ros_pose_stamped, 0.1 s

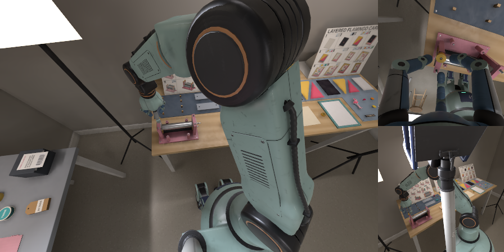R 402 307 162, -1 1 -100, -27 -96 -1, 40, tips 0 -28 146, 24 14 146, -25 14 146. Base. Camera 37 201 694, 47 -7 -88, -14 -99 0
pose: {position: {x: 0.4023, y: 0.3070, z: 0.1621}, orientation: {x: -0.991, y: 0.134, z: 0.004, w: 0.004}}
gripper: {position: 0.0402}
thumb: {thumb_x: 0.0000, thumb_y: -0.0278, thumb_z: 0.1461}
index: {index_x: 0.0242, index_y: 0.0137, index_z: 0.1464}
middle: {middle_x: -0.0248, middle_y: 0.0143, middle_z: 0.1458}
base: {forward: 0.0000, left: 0.0000, turn_left: 0.000}

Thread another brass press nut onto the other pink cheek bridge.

pose: {position: {x: 0.4026, y: 0.3069, z: 0.1697}, orientation: {x: -0.991, y: 0.134, z: 0.004, w: 0.001}}
gripper: {position: 0.0400}
thumb: {thumb_x: 0.0000, thumb_y: -0.0283, thumb_z: 0.1460}
index: {index_x: 0.0240, index_y: 0.0137, index_z: 0.1464}
middle: {middle_x: -0.0248, middle_y: 0.0142, middle_z: 0.1459}
